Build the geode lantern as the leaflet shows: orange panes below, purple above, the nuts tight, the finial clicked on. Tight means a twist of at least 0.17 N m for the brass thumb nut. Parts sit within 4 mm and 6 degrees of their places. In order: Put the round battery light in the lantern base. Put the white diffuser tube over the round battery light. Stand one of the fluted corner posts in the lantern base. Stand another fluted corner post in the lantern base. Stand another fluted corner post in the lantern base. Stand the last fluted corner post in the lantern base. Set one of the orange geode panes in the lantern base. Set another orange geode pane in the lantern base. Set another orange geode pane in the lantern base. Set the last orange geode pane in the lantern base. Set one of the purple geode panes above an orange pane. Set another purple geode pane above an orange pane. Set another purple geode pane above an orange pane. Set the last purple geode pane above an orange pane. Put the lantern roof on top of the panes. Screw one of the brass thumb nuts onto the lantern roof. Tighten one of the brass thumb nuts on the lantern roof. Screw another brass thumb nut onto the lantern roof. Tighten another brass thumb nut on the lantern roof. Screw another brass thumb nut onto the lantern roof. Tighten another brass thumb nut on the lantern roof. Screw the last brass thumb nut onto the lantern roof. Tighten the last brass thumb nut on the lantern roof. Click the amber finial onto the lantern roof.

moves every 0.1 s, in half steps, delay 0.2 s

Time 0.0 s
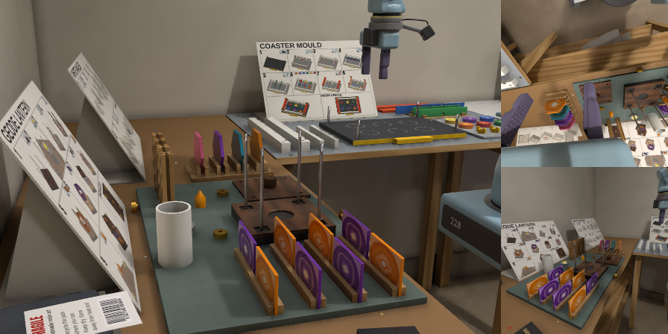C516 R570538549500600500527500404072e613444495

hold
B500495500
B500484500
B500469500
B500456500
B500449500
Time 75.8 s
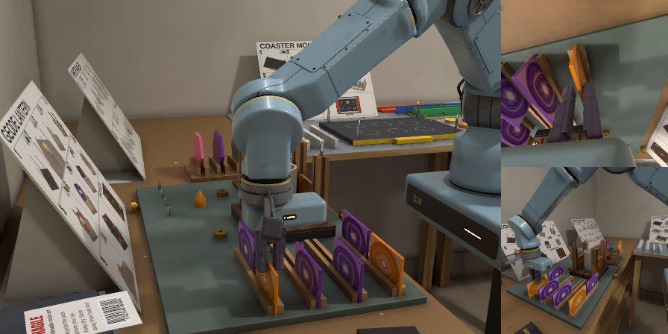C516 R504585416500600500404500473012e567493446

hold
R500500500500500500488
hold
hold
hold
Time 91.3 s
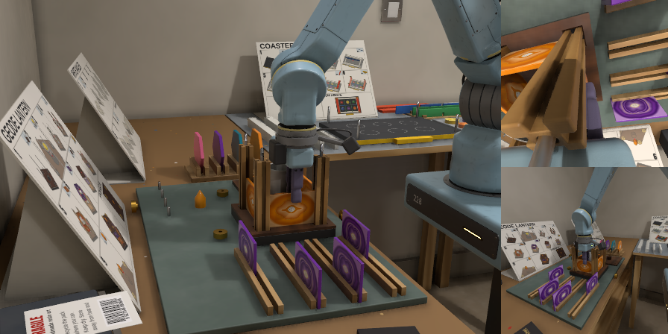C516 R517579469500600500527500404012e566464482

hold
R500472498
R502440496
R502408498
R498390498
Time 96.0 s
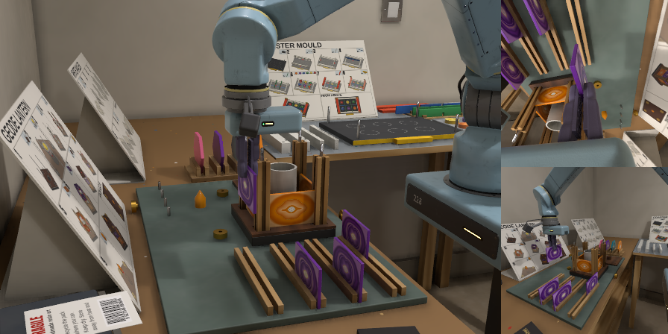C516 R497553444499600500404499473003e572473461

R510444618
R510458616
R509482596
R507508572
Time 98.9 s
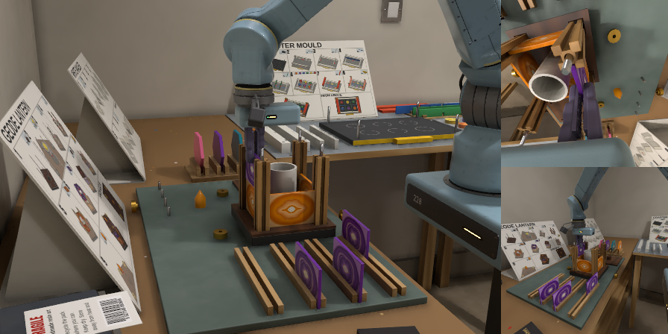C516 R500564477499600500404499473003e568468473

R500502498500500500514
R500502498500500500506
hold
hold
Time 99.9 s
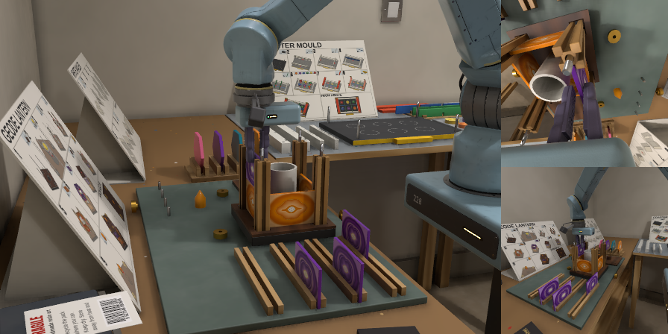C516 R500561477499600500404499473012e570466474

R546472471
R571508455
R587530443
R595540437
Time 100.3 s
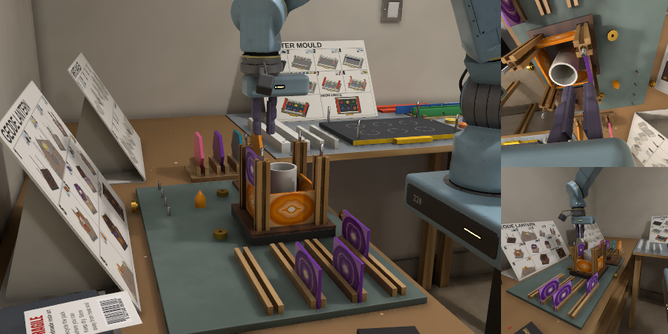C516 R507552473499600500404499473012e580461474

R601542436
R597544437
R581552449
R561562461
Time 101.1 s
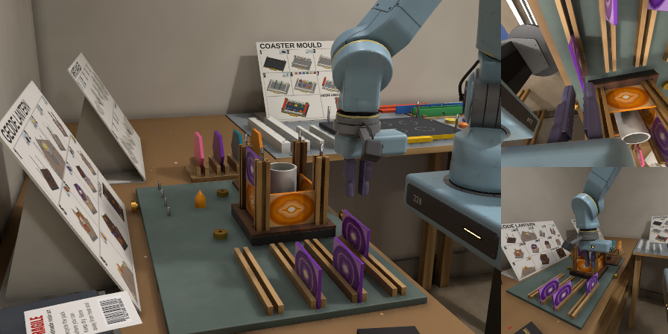C516 R539574452499600500404499473012e591462463

hold
R504518502
R508536502
R508540502
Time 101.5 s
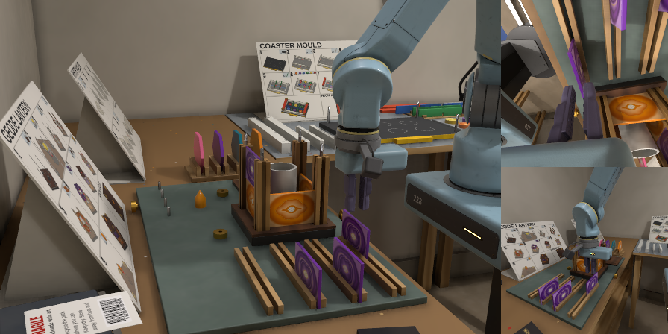C516 R539577452499600500404499473012e590464462

R504534502
R502520500
hold
hold
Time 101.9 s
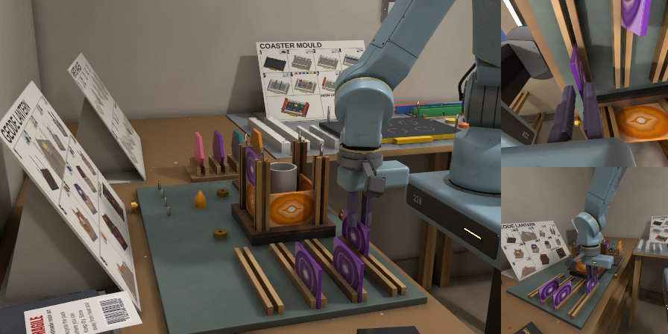C516 R540585452499600500404499473012e586467460

hold
R500500500500500500488
hold
hold
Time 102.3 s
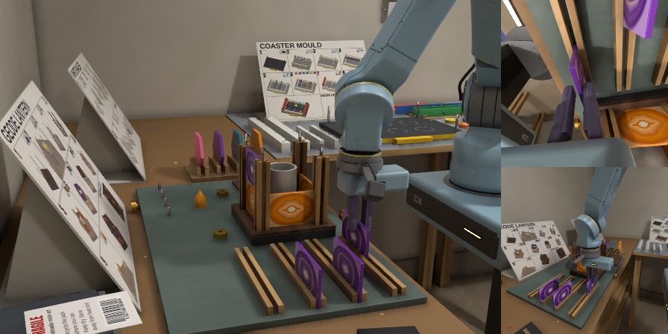C516 R540585452499600500404499473012e586467460

hold
hold
hold
hold
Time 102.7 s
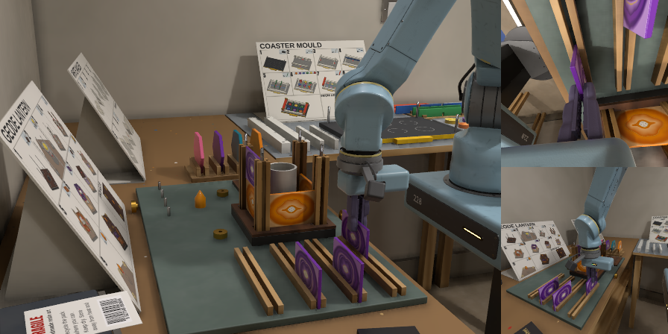C516 R540585452499600500404499473003e586467460

hold
R500470500
R500436500
R500404500
R498384500
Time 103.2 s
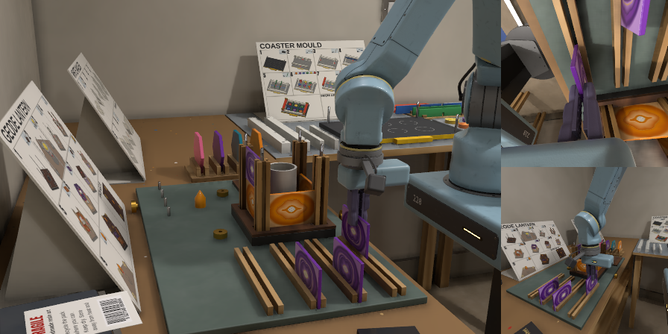C516 R541578452500600500404499473003e590463462

R496376506
R492380516
R477398546
R461422579
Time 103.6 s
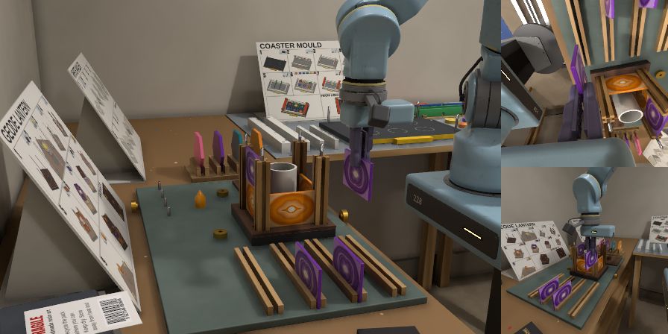C516 R540552454499600499404499473003e602453476

R448444603
R446462607
R457488591
R469512568
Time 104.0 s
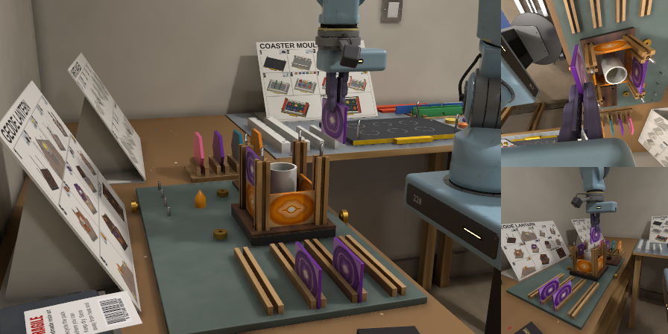C516 R529539475499600500404499473003e600448489

R481538536
R494552514e472516470
R500536502e484512476
R500510500500500500500
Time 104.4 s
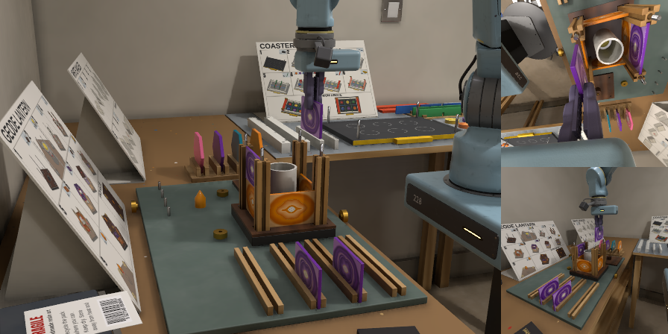C516 R525546484500600500404499473003e594451486

R500500502
hold
hold
hold
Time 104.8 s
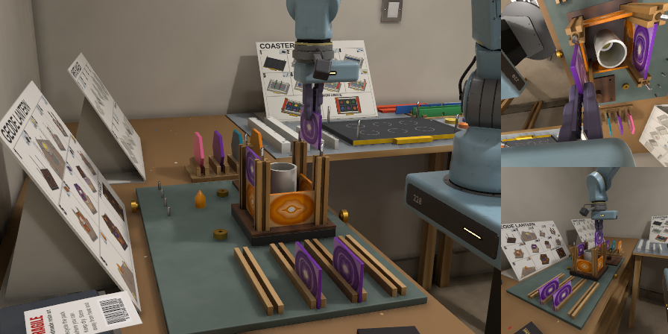C516 R525547484500600500404499473003e593451485

R500506500
R500514500
R500516500
R502514500
R500508500
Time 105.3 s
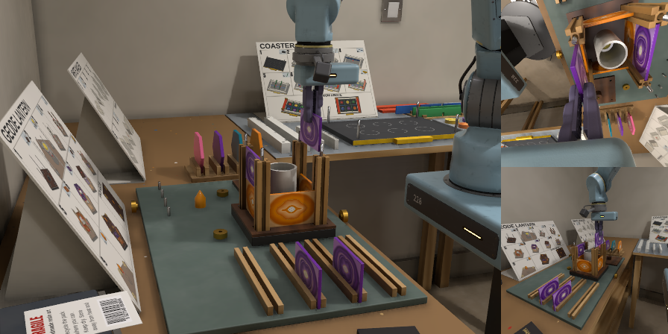C516 R525549484500600500404500473003e592452484

hold
hold
hold
R500520500
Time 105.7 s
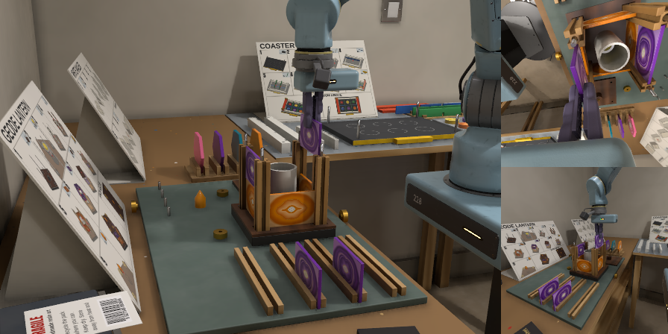C516 R525551484500600500404500473003e591452484

R502542500
R500554500
R500552500
R500538500
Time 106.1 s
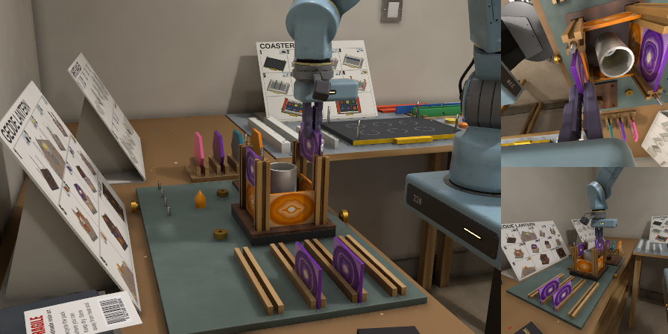C516 R525558484500600500404500473003e587455481

R502524500
R500512500
hold
hold
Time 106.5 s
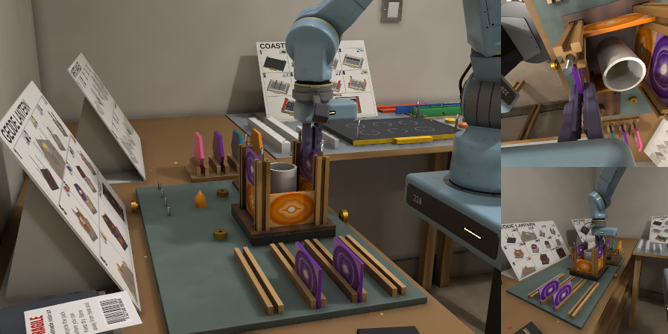C516 R525564484499600500404499473003e584457479

R502500500500500500514
R500500500500500500506
R500500500
hold
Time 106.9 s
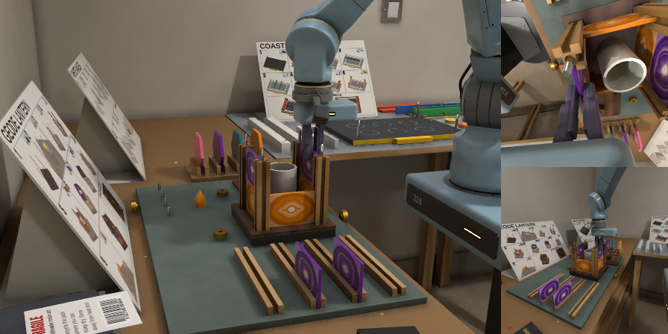C516 R525564484499600500404499473016e584457478

hold
hold
R498474500
R496444498
R496424490
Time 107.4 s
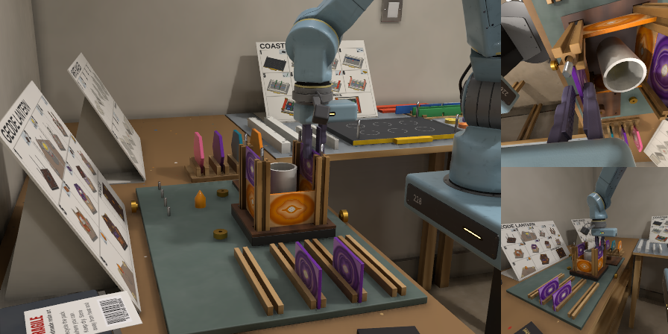C516 R525564484500600500404500473012e585456479

R496426478
R493462452
R489502422
R486532398
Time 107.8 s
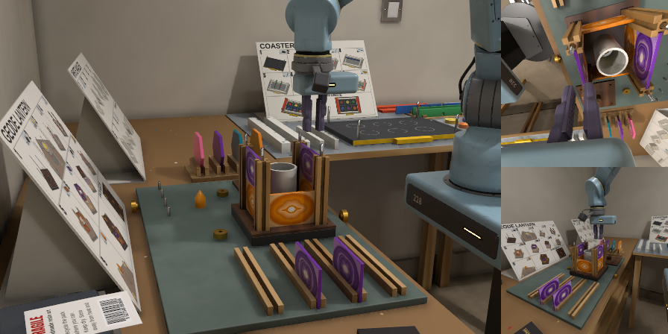C516 R524549480499600500404499473012e592453482

R486546386
R484552382
R484554378
R486552382
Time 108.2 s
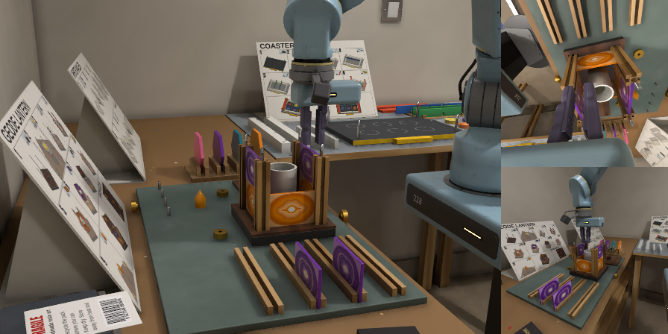C516 R521556458500600500404500473012e588462466

R486552382
R484548388
R486546400
R491546432e489552456
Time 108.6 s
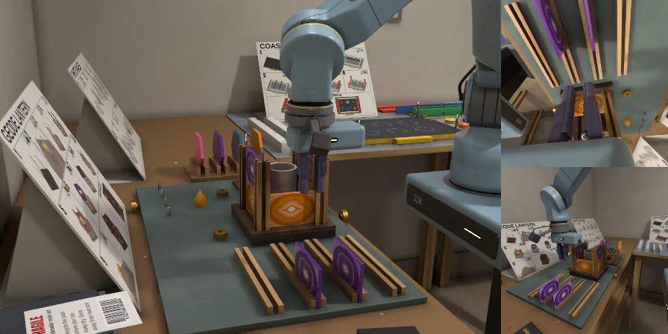C516 R519567431500600500404500473012e584475451

R497542464e492538470
R498524486
hold
hold
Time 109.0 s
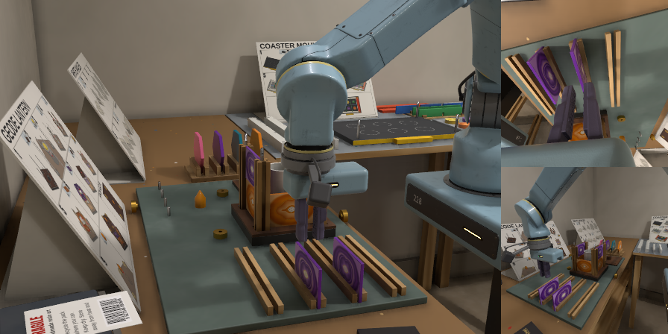C516 R517576419500600500404500473012e582484444

hold
R502520508
R506536514
R506542512
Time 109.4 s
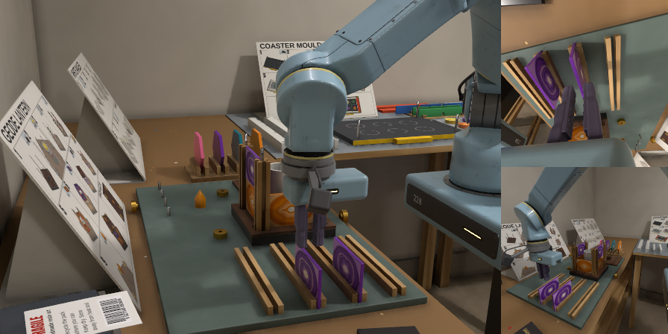C516 R517576419500600500404499473012e582484444

R504534506
R502520500
R500506500
hold
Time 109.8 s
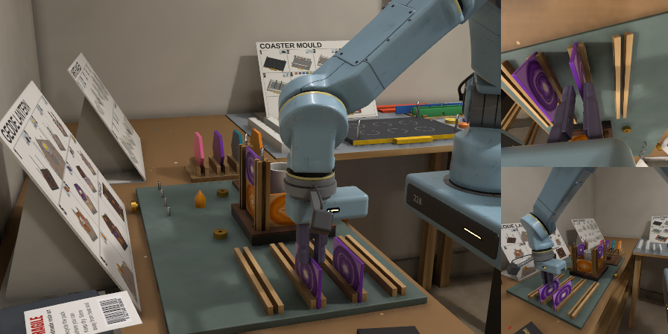C516 R518585421500600500404500473012e581486442

hold
R500500500500500500488
hold
hold
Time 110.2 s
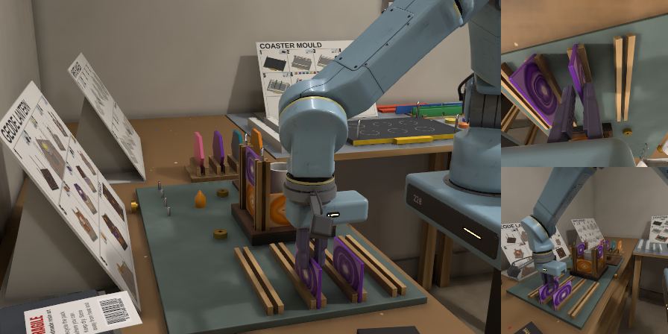C516 R518585421500600500404500473010e581486442

hold
hold
hold
hold
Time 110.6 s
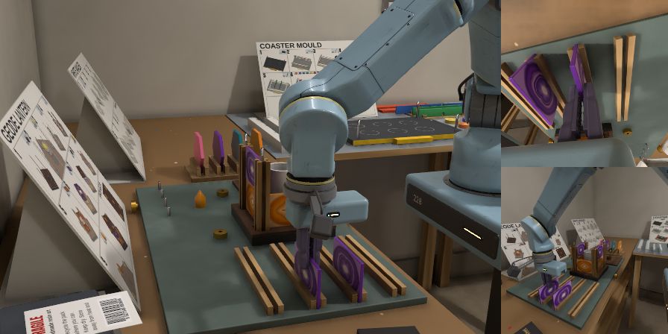C516 R518585421500600500404500473003e581486442

hold
R500474500
R500444500
R500414500
R500396498
R500388500
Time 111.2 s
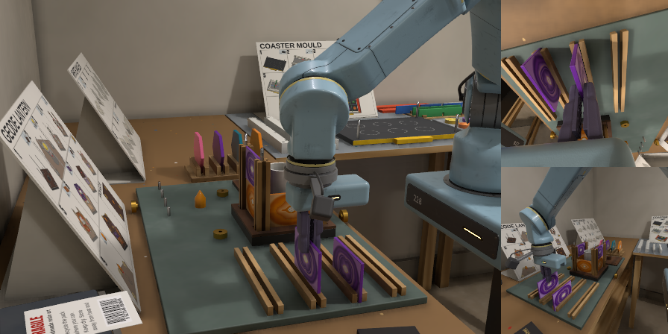C516 R518574421500600500404499473003e584481446

R498390506500496500500
R496402524500486500500
R495420546500472500500
R495450570500458498500
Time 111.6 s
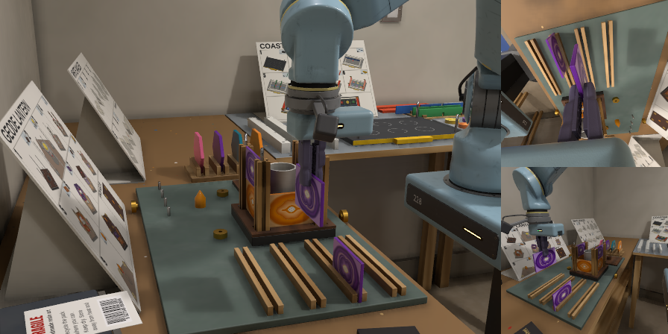C516 R518550423499600499405499468003e588470454

R493474586500448498500
R491486594502442500500
R491488598502442500500
R493488596500442500500
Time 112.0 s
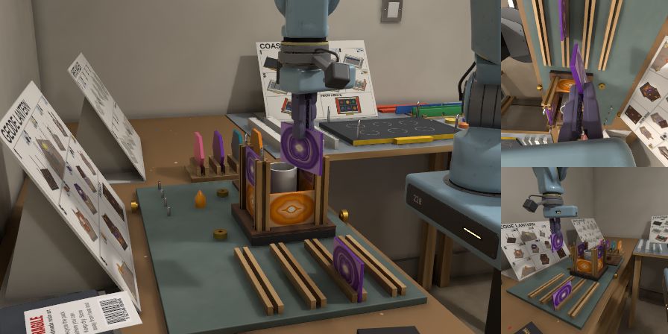C516 R516543441500600500424499435003e586461468

R493488594500442500500
R493486596500442500500
R491488596502442500500
R491488594502442500500e499484546
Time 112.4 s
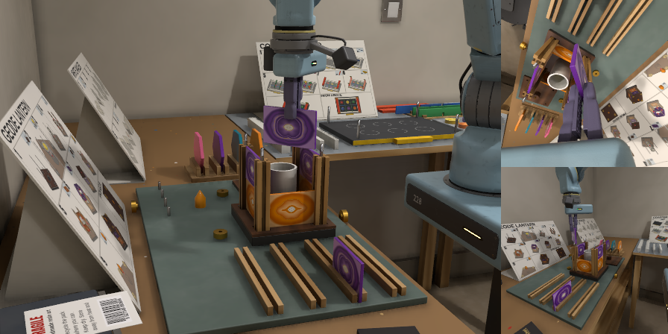C516 R514540462499600499459499409003e585455483

R493488592500442500500
R493486594500442500500
R491492592500446500500
R493510572500456500500
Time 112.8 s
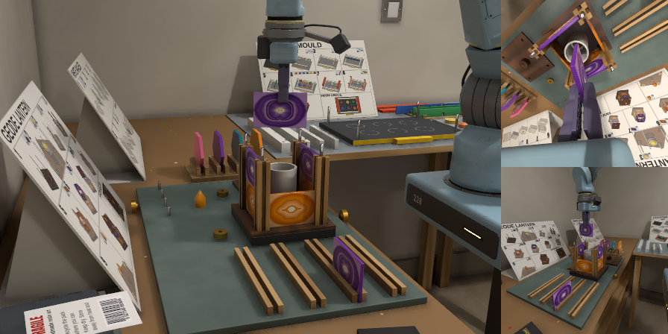C516 R512537483500600500503500400003e585451494

R495530548502470500500
R498546524502484500500
R500550508
R500532500
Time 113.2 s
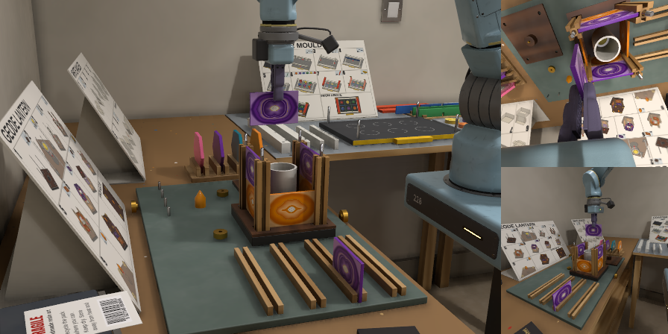C516 R510543495500600500527500404003e581452498

R500510500
hold
hold
R500506500
R500512500
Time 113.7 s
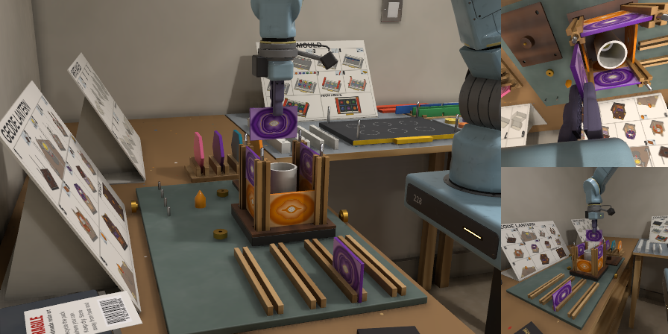C516 R510547495500600500527500404003e579453497

R500514500
R500512500
R500508500
hold
